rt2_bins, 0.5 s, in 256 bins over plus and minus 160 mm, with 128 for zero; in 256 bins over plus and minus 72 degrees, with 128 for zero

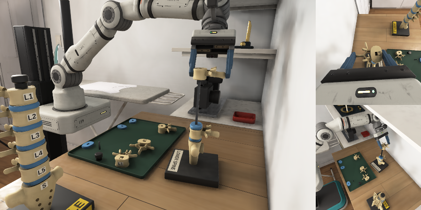R 772 -175 1105, 10 -65 -76, -99 -15 0, 77. Camera 875 -694 1163, -41 87 -28, 90 43 1

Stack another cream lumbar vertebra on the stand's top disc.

0 128 128 56 128 128 128 82
